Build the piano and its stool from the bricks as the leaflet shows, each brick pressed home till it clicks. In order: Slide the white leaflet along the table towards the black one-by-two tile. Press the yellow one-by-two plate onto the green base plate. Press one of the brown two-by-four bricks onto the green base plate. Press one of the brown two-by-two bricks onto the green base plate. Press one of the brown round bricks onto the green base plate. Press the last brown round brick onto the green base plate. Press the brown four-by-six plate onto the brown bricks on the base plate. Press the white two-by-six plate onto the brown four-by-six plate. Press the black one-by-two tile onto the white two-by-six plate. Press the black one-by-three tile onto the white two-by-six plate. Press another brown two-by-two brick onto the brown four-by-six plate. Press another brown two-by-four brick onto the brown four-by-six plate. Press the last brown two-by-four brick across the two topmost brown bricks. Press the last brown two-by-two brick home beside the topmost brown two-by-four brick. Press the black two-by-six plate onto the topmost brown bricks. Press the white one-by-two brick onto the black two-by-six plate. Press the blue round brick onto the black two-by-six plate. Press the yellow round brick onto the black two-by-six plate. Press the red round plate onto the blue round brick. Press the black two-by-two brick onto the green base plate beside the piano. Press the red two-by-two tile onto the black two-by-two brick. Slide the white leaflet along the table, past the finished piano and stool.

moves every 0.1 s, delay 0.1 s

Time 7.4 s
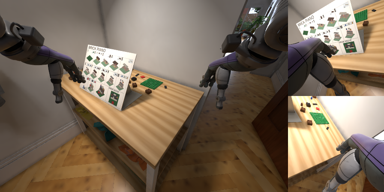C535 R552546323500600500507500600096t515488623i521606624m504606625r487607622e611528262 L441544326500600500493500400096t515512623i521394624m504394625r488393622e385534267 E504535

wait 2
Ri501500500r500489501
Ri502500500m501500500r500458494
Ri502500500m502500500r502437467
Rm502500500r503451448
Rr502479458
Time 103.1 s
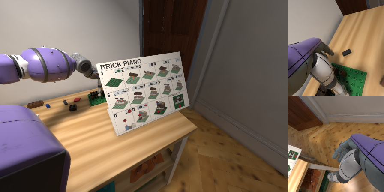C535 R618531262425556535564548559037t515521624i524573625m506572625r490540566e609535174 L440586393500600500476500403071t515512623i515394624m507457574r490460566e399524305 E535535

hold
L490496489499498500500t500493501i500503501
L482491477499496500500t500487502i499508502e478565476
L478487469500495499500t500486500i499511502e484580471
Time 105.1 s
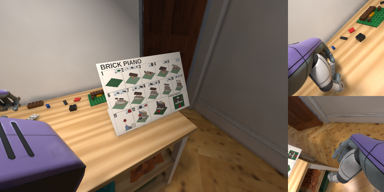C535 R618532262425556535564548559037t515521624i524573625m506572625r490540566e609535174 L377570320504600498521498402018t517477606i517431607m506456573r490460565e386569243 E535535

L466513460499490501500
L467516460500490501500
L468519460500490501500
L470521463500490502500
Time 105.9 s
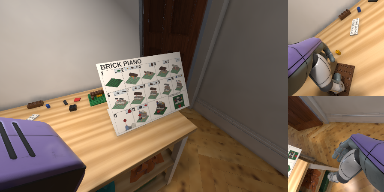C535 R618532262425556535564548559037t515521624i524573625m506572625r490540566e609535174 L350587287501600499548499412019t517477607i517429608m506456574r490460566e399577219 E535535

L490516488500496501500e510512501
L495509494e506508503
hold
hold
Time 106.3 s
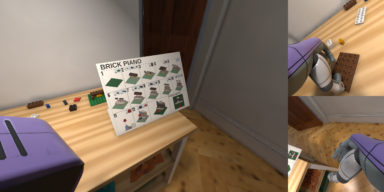C535 R618532262425556535564548559037t515521624i524573625m506572625r490540566e609535174 L347592283500600500552500415019t517477607i517429608m506456574r490460566e403582218 E535535

hold
hold
L502507504
L504513507
L504514506
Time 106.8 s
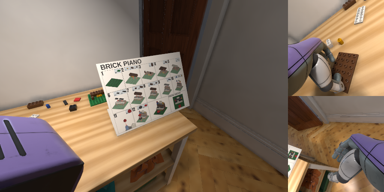C535 R618532262425556535564548559037t515521624i524573625m506572625r490540566e609535174 L347594284500600499552499415019t517477607i517429608m506456574r490460566e404582219 E535535

L502512503
hold
L500502500501500500500
hold
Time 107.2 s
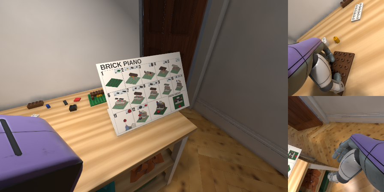C535 R618532262425556535564548559037t515521624i524573625m506572625r490540566e609535174 L348598285500600500552500415019t517477606i517429608m506456574r490460566e406584219 E535535

hold
Lt500495500i500505500
hold
Lt501496500i501505500
Lt500501500i500501500
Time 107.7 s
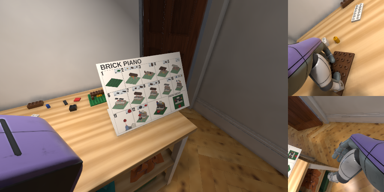C535 R618532262425556535564548559037t515521624i524573625m506572625r490540566e609535174 L348598285500600500552500415015t517475606i517432608m506456574r490460566e406585219 E535535

Lt500499499i500503498m500500499r500500499
Lt500496498i500505497m500500497r500500497
L500499500i501505498
L500497500t501495499i501507498m500500497r500500497
L500489500500500501500m500500497r500500497
L501478499499500501500m500500497r500500497
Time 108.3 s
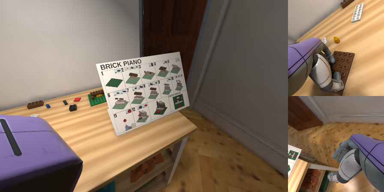C535 R618532262425556535564548559037t515521624i524573625m506572625r490540566e609535174 L348598285500600500552500415015t517475606i517433608m506456571r490460563e406584219 E535535

L504468502499501501500t500495498m500500497r500500497
L508459509500504500500
L515461520500506500500m500500497r500499497e479484513
L523472531500506500500e482490520
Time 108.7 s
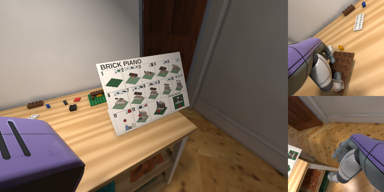C535 R618532262425556535564548559037t515521624i524573625m506572625r490540566e609535174 L350584286499600500550500413015t517475607i517433608m506456568r490460559e400578219 E535535

L528483539500507500500m500500497e485494523
L530492542500508500500m500499497r500499499e488496524
L531497543500509499500e490498526
L532499544500509499500
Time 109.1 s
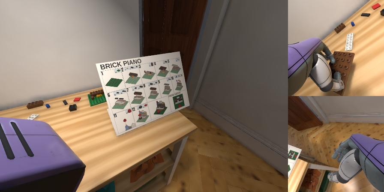C535 R618531262425556535564548559037t515521624i524573625m506572625r490540566e609535174 L361576302499600499540500408015t517475607i517433608m506456564r490459557e393575228 E535535

L531500543500509500500r499499499
L532500544501510500500
L532500544501510500500
L531500543500510500500
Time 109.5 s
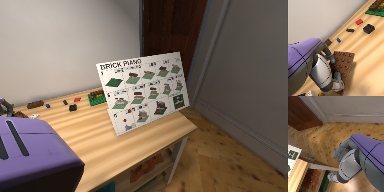C535 R618532262425556535564548559037t515521624i524573625m506572625r490540566e609535174 L375576321499600499527500404015t517475607i517433608m506455563r489457556e389573241 E535535

L531500542500510499500
L531500543501510499500
L530500543501510500500
L531500543501510500500
